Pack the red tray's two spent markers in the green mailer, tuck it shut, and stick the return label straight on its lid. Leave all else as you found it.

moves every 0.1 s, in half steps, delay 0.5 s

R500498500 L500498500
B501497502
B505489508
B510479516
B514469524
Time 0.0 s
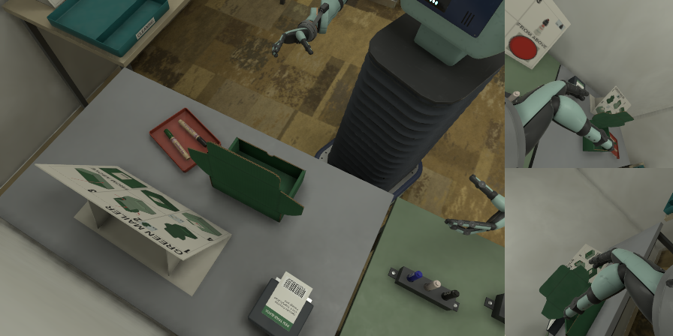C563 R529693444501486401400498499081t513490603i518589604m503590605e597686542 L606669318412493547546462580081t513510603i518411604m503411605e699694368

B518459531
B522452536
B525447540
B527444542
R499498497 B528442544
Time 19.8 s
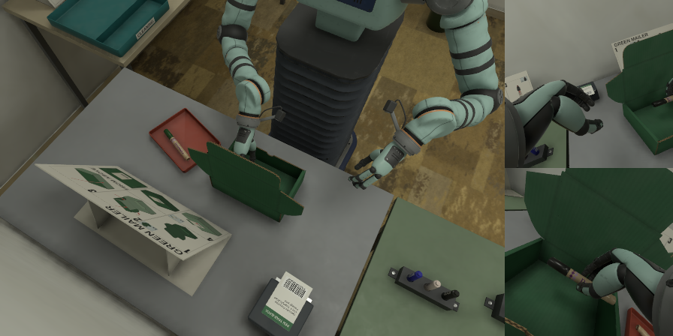C563 R500723362518594472446485417011t514527604i518551606m503552605e483696465 L560689343448585510541515590027t512481604i518441605m503441605e649687397

R498516504t500506498
Rt500505499i499497499m500498499
hold
hold
hold
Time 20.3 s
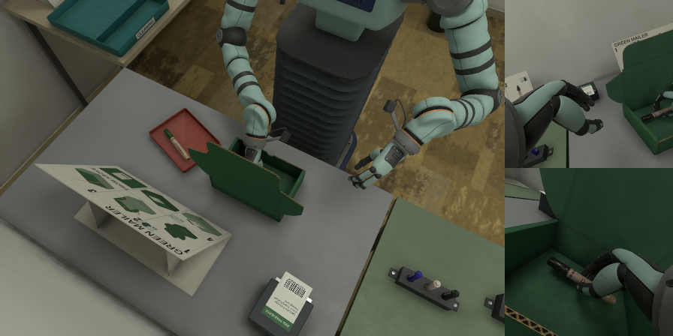C563 R502740359518594471446485417011t514527604i518551606m503552605e485696463 L560689343448585510541515590027t512481604i518441605m503441605e649687397

Rt500504499m500499500
Rt500501500i500499500
Rt500499500i500501500m500501500
Rt500499500i500502500m500501500
Rt500498500i500502500m500502500
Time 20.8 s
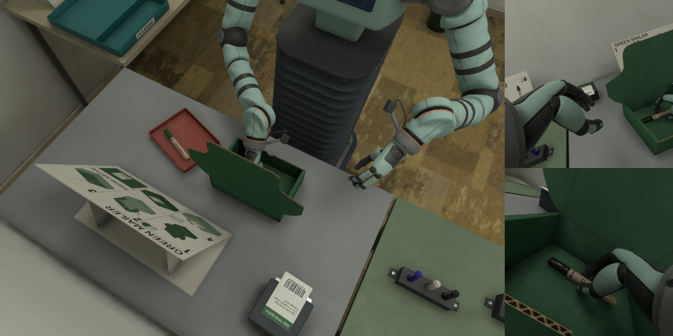C563 R502741360519594471446485417012t514527605i517551605m503552605e485696463 L560689343448585510541515590027t512481604i518441605m503441605e649687397

Rt500497500i500503500m500503500
Rt500494500i500506500m500506500
Rt500491500i500509500m500509500
Rt499493500
R499498502t499495500
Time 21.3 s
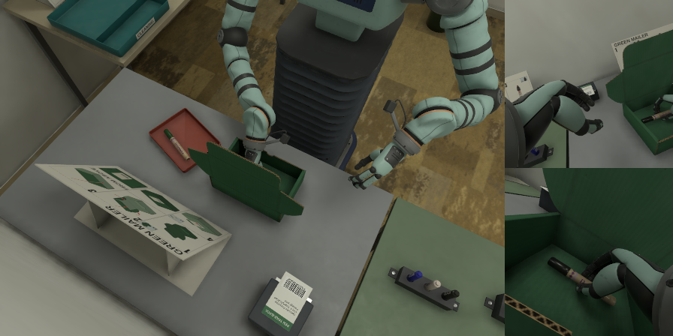C563 R502741360519594471446485417014t514526605i517553606m503553605e485696463 L560689343448585510541515590027t512481604i518441605m503441605e649687397

Rt499496500
hold
Rt499496500
Rt498496500i501500500
hold
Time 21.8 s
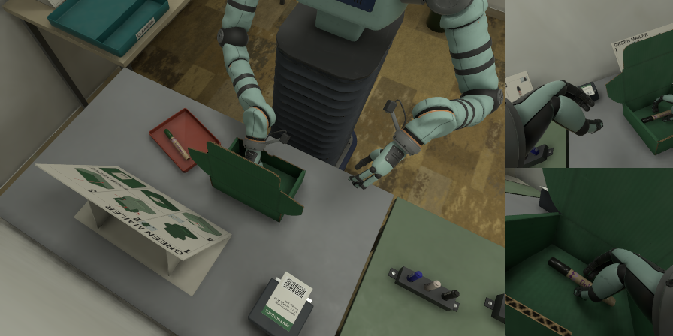C563 R502741359519594471446485417031t514518605i517562606m503562605e485696463 L560689343448585510541515590027t512481604i518441605m503441605e649687397

Rt498496500
R501496503t498496500
R498488504
R498476504
R498458508t500501500
R495440515t501502500
R488422525e477496515
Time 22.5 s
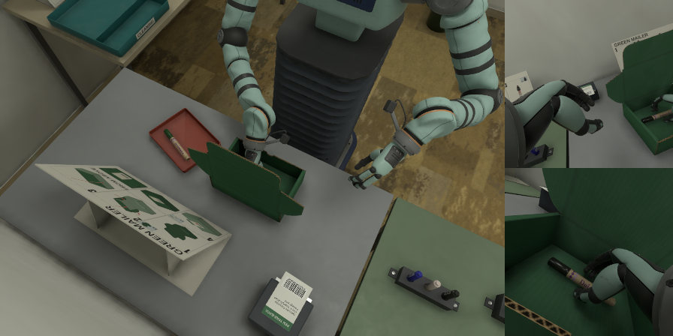C563 R502741359519594471446485417034t513516604i518562606m503563605e485696463 L560689343448585510541515590027t512481604i518441605m503441605e649687397

R477416533t501502500e470494521
R452438548e459496538
R427464558e447494554
R415478563e442488563
R414484562500502500500e445482567
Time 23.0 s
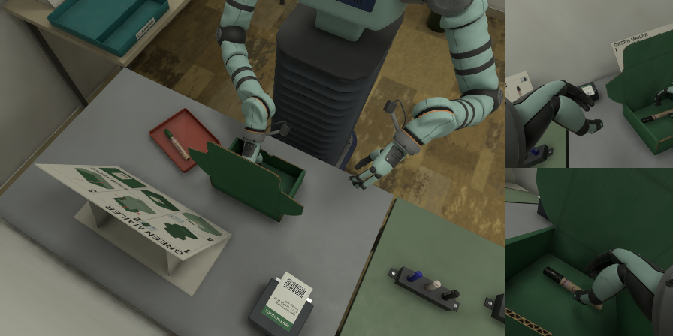C563 R500728362519594471446485417035t512515604i518562606m503563605e482696466 L560689343448585510541515590027t512481604i518441605m503441605e649687397

R412490561500508500500e452480566
R412496561500512500500
R413502560500516500500
R412506557500520500500
R413510555502526501500
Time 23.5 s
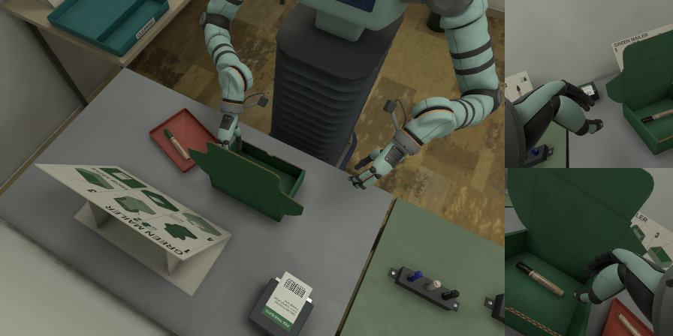C563 R482718377518594471446485417034t513516604i518562606m503563605e468694481 L560689343448585510541515590027t512481604i518441605m503441605e649687397

R413516555502530501500
R414522552500530500500
R420526545499528502500e500496531
R445534526499520502500
R474538507502510501500
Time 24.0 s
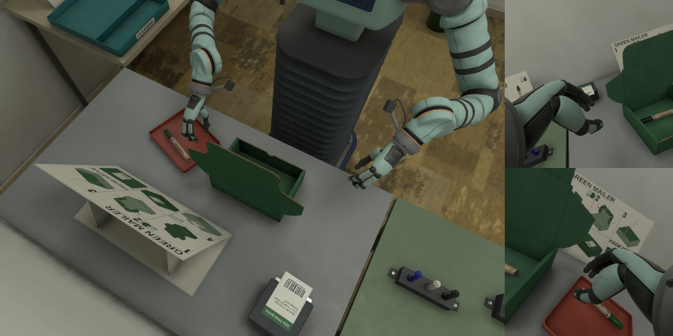C563 R457719393513594468432485428034t513516604i518562606m503563605e462690498 L560689343448585510541515590027t512481604i518441605m503441605e649687397

R491524500502504501500
hold
hold
hold
R504520493t500505500i500494500m500495500
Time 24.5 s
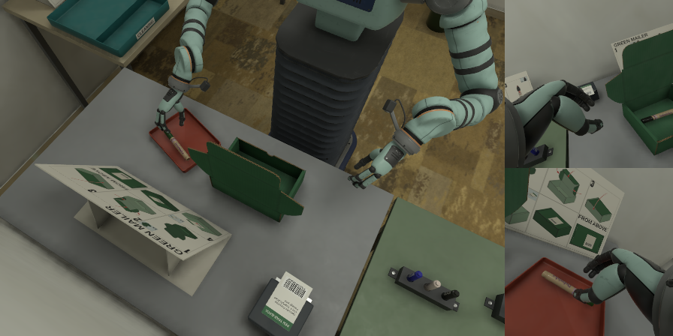C563 R439728402507594466419485443034t513516604i518562606m503563605e463690504 L560689344448585510541515590027t512481604i518441605m503441605e649687397

R505544485
R507546481i500494500m500495500
R506540483t500504500i500494500m500495500
R504530488t500504500i500494500m500495500
R502518496t500504500i500494500m500495500
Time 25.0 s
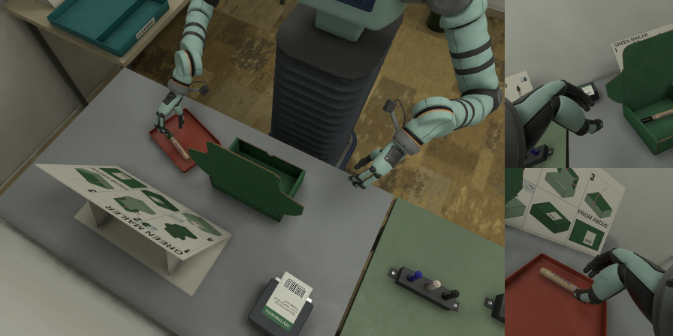C563 R439731401506594467419485444033t513517604i518562606m503562605e464691503 L560689344448585510541515590027t512481604i518441605m503441605e649687397

R502506501t500504500i500493500m500494500
R501504503t500504500i500493500m500494500
Rt499499500i500498499m500494500
Rt499501500i499496499m500499500
Rt500505499i499494498m501499499
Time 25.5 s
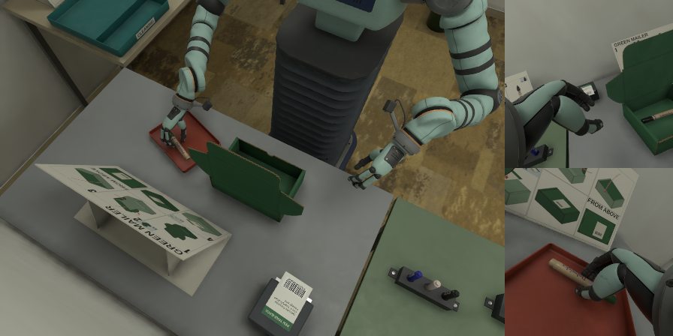C563 R440741397506594466419485444017t513523604i518552606m503554605e467694498 L560689343448585510541515590027t512481604i518441605m503441605e649687397

Rt500507498
Rt500508498i500493498m500498499
hold
R499502502m500497499
R499498502
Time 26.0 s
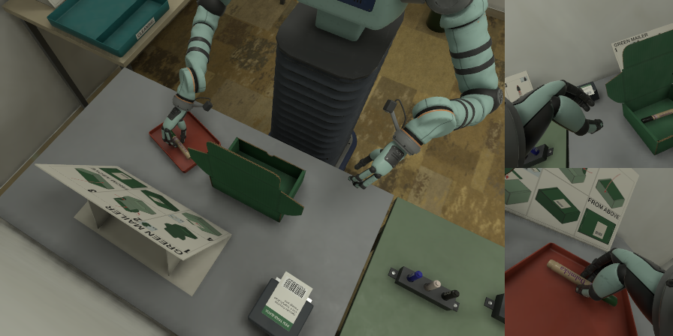C563 R440741397506594466419485444012t513524605i518549606m503550606e467694498 L560689343448585510541515590027t512481604i518441605m503441605e649687397

R499494502
R499488502
R501480503t500505499i499495498m500499499
R501470503
R502462501t501506499
R502460501i499496499e485488504
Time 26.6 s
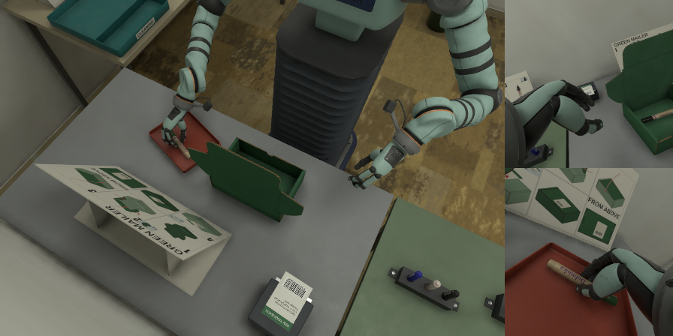C563 R440741397506594467419485444011t513525604i519548606m504549606e467694498 L560689343448585510541515590027t512481604i518441605m503441605e649687397

R499462502
R499476502
hold
hold
hold
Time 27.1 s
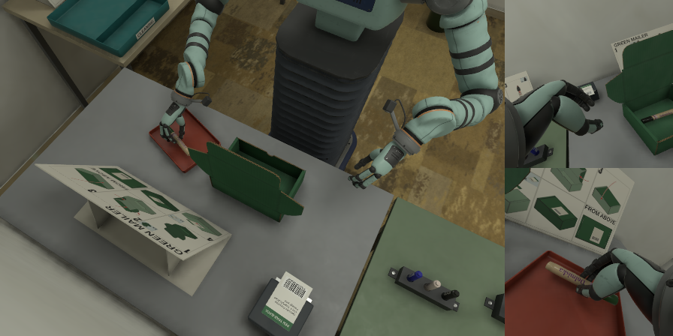C563 R440733397506594466419485444012t513524605i518548606m503550605e465692499 L560689343448585510541515590027t512481604i518441605m503441605e649687397

R523482498500492500500
R547464494500484500500
R564454492500478500500
R578448487500474500500t501507498i500495498
R587452478498474499500t502508498i500494498
R591462469498478499500t502509498m500498500e503504466
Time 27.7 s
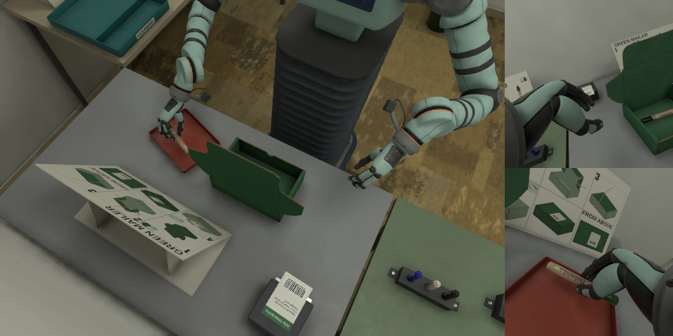C563 R441730397507594467419485443012t513524605i518548606m503550605e464691500 L560689343448585510541515590027t512481604i518441605m503441605e649687397

R589474459500482500500
R588486452501484498500t501508498
R586496447501488498500
R586500444498492499500
R583504445498492499500
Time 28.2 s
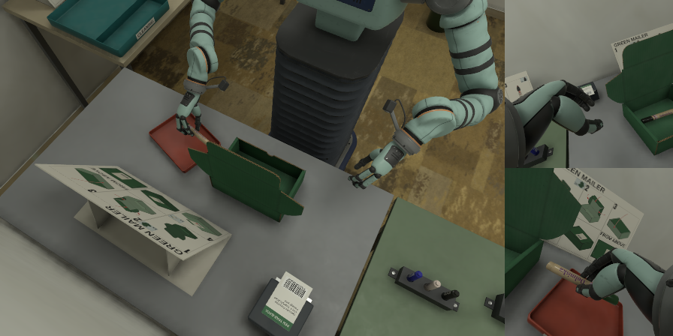C563 R461718393513594468433485427012t513525605i518548606m503550605e464691496 L560689344448585510541515590027t512481604i518441605m503441605e649687397

R581506444500492500500e539506434
R579516448500494500500e539502439
R571528455498494499500e539504452
R551550474e530506475
R530568493e521508495
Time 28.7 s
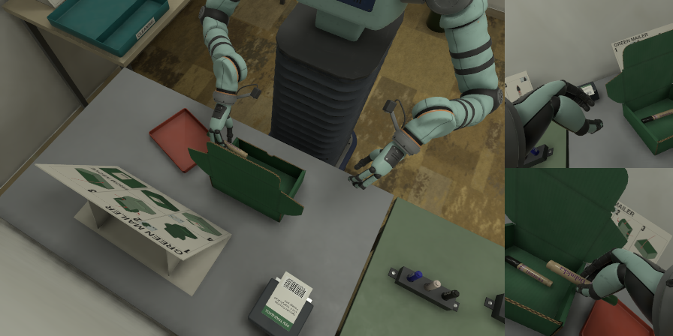C563 R485717378517594470442485420011t513525605i518548606m503550606e474696479 L560689343448585510541515590027t512481604i518441605m503441605e649687397

R517570502
R510560503
R504546502500500500500
R501534503
R500516504t501507498
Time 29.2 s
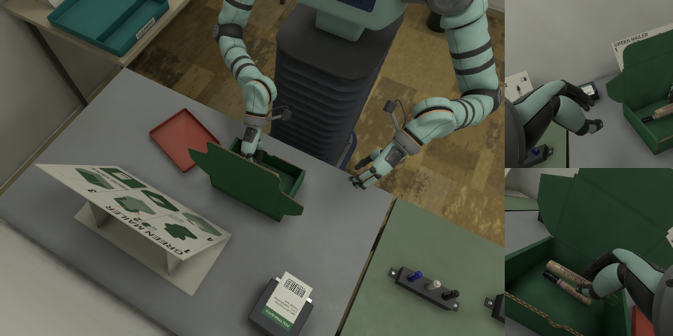C563 R503727366518594471446485417011t513525605i518548606m503550606e483698468 L560689343448585510541515590027t512481604i518441605m503441605e649687397

R498502504t501506498i499495498
hold
hold
Rm500499499
hold
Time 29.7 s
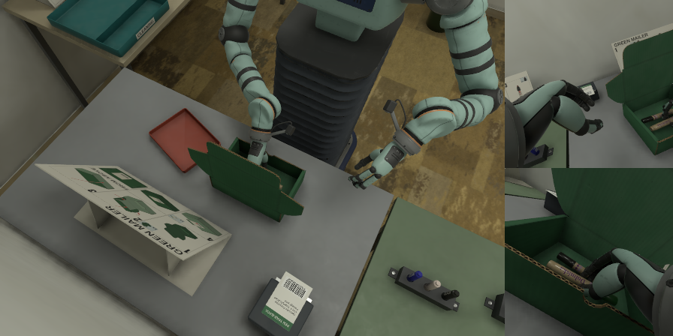C563 R506741366518594471446485417011t513525605i518548606m503550606e486699469 L560689343448585510541515590027t512481604i518441605m503441605e649687397

hold
hold
hold
hold
Rt501505499i500496499
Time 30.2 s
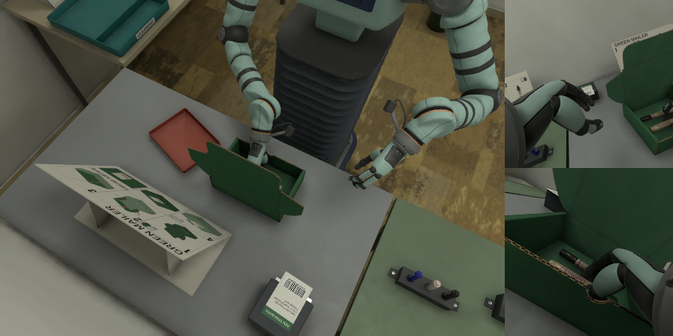C563 R505741366518594471446485417012t513525604i517548606m503549606e486699469 L560689343448585510541515590027t512481604i518441605m503441605e649687397

Rt500502500i500499500
Rt500499500i500501500m500501500
Rt500499500i500501500
Rt500498500i500502500m500502500
Rt500498500i500503500m500503500
Rt500495500i500506500m500507500
Rt500495500i500510499m500508500
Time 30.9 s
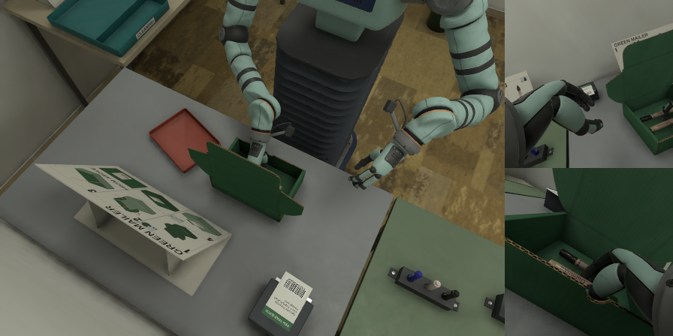C563 R505741366518594471446485417013t513524605i518549606m503550605e486699469 L560689343448585510541515590027t512481604i518441605m503441605e649687397

Rt500497500i500508499
Rm500504500
hold
hold
Rt499500500
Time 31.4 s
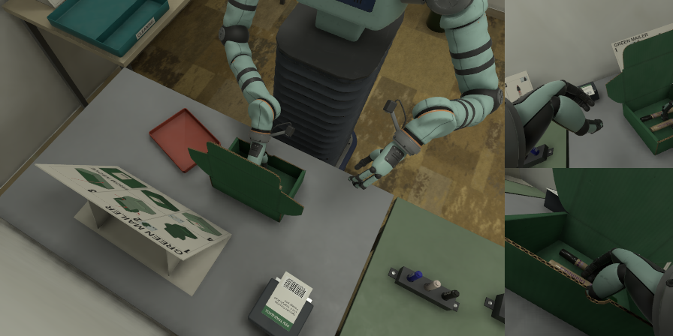C563 R505741366518594471446485417021t513520605i518553606m503555605e486699469 L560689343448585510541515590027t512481604i518441605m503441605e649687397

hold
hold
R499490502
R498478504 L498498504
R496456503i500499500 L492504512
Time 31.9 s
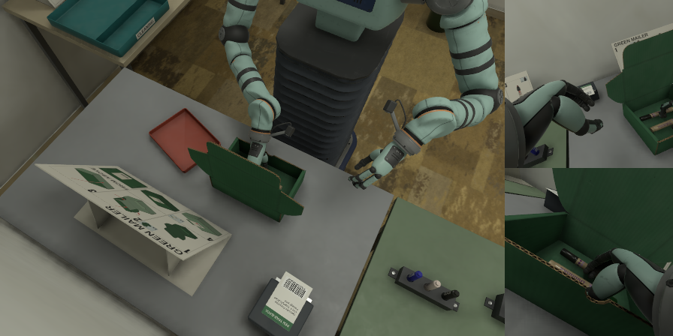C563 R505741366518594471446485417029t513519604i518560605m503560605e486699469 L560689343448585510541515590027t512481604i518441605m503441605e649687397

R495438502e485492495 L483512521
R491416500 L476522531
R489398499 L468532538
R492392498499498502500 L464534542
R493390496e493484470 L462536546
R496390496498498504500e490478462 L462538546
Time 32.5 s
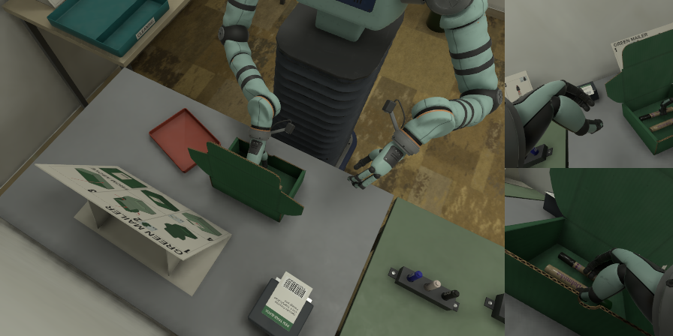C563 R505734366518594471446485417029t512519604i518560605m503560605e484698469 L559690345448585510541515590027t512481604i518441605m503441605e648689398

R496390494496498503500e476468455 L463536544
R497390492496498503500e476464448 L463538544
R496390494498496504500e491464446 L463540544
R495392491498496504500e478450445 L464542538498502499500
R491396482498498504500e475442441 L462546532
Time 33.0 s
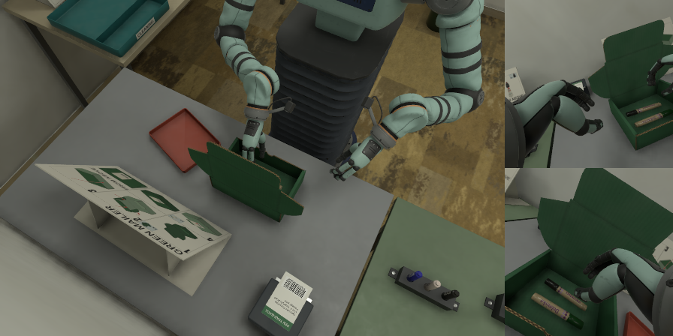C563 R503707365518594471447484417028t512519604i518559605m503560605e482694462 L550700355448585510541515590027t512481604i518441605m503441605e640697407

R475416461e483442445 L463546524
R460442440 L470544516
R460474440497498501500 L477534511
R469500454 L484524505
R483506476 L491510505
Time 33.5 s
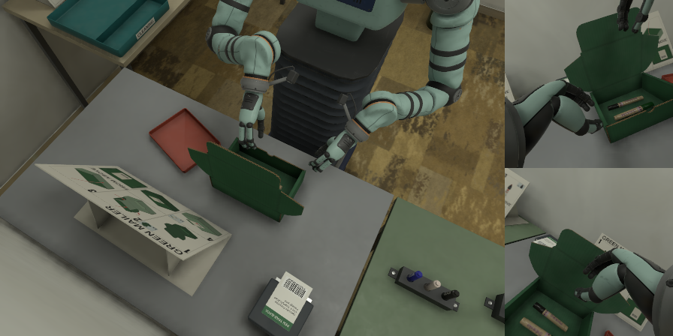C563 R501677362516594469450480416028t512519604i518559605m503560605e476682447 L539712366449585509542515589027t512481604i518441605m503441605e633702417

L498500504
hold
hold
R500516500t500502500i500498500m500497500 L493512501t501499500i500502500m500502500
R498532499t500505500i500496500m500495500 L484526501t501496500i500504500m500504500
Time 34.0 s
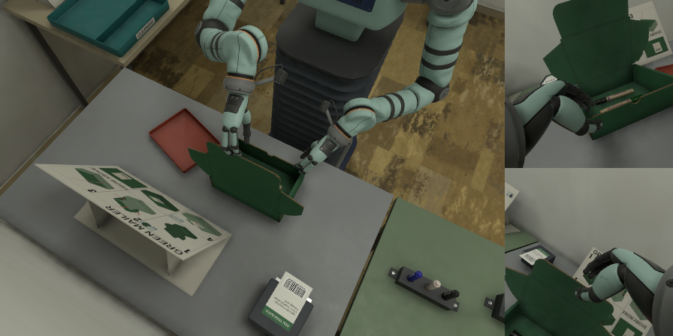C563 R492668348515594469451480415028t512519604i518559605m503560605e473672440 L532722369449585510542515589027t512481604i518441605m503441605e629704421

R497532501i500496500m500495500 L480528504i500504500m500504500
R498524504t500505500i500496500m500495500 L484522505i500504500m500504500
R500514504t500504500i500496500m500495500 L491512505t500497500i500504500m500504500
R501504503t500504500i500496500m500495500 L496506503i500504500m500504500
Rt500504500i500495500m500495500 Lt500497500i500505500m500504500
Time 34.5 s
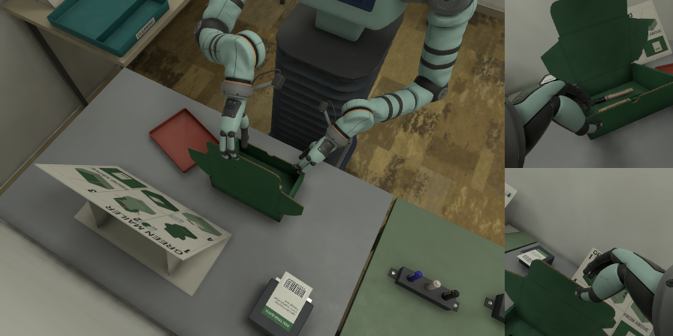C563 R492671348515594468451479415027t512519604i518558605m503559605e473674441 L531725369449585510542515589026t512480604i517442605m503442605e627704421

Rt500504500i500495500m500494500 Lt500497500i500505500m500504500
Rt500505500i500495500m500494500 L499496502t500497500i500505500m500505500
Rt500505500i500495500m500494500 Lt500497500i500505500m500505500
Rt500505500i500495500m500495500 Lt499497500i500505500m500505500
Rt500505500i500495500 Lt499497500i500505500m500505500
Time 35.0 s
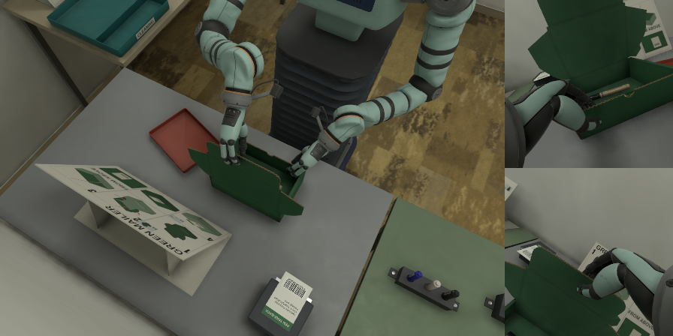C563 R492676348515593468451479415013t512526604i518552605m503551605e473676443 L528730370449585509542515589015t513476604i517448605m504448605e625705422

Rt501506498i500496498m500497498 Lt500497501i500505500m500504500
R501498503497500501500t502517493i499490495m501494496 Lt500496501i500503500m500500499
R502498505488500507500t503526486i498484491m501491494 Lt500496500i500501499
R505498509475502514500t504528485i498483491m501490494 Lt501490496i499508497m500504498
R505498512469502518500t503527486i498482491m500489494 Lt502480491i498515493m500508497
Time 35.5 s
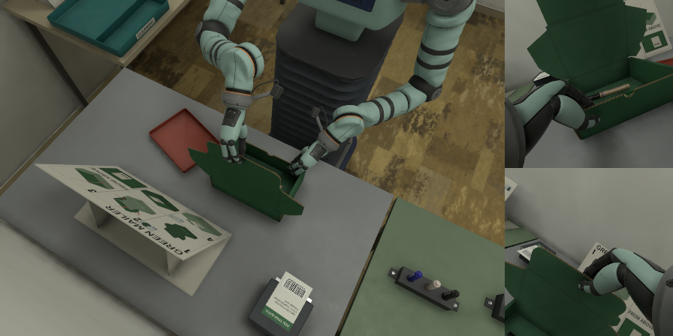C563 R492676348515593468451479415001t513531605i518545606m503544606e473676443 L528730370449585509542515589004t513471604i518454606m504455605e625705422

R505498512469500518500 Lt503473486i498521489m501512495
R505500512469498518500 Lt503474486
R505502512469500518500e489520535 Lt503473486i496520490
R507502512467500517500e492518534
R507502512466500519500
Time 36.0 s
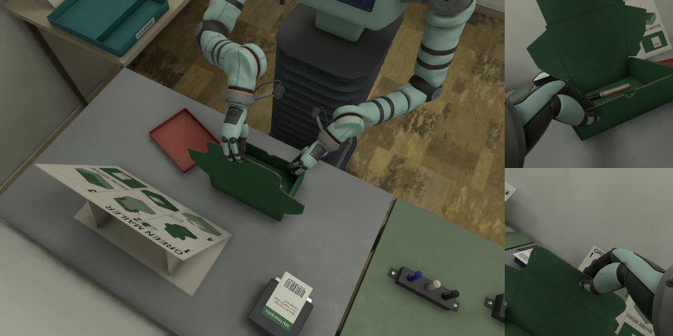C563 R492676348508590456453465419000t514534604i519544605m504544605e472680448 L528730370449585510542515589000t513468604i518457606m503456605e625705422

R508502515466500519500
R508504515469500518500
R508506515471500517500
R509508518472500515500
R510510521475500514500t501526486m497488493
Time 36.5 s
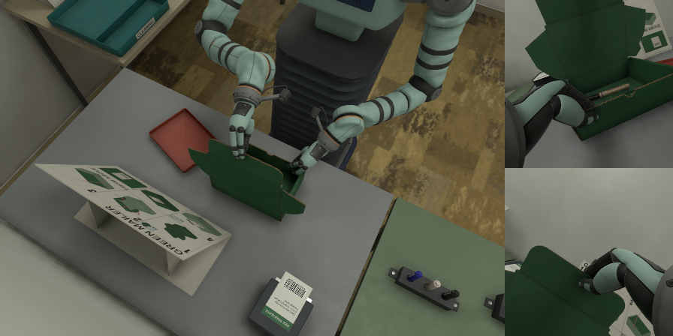C563 R493677350494573432462435434000t514534604i518545605m507543605e470686458 L528730370449585510542515589000t513468604i518458605m502458605e625705422

R512512521479500512500e508516524
R512518521479500510500e506514523
R508522520481500511500
R507528517484500510500t502524488i498479489 Lm502511494
R505532512488502507500
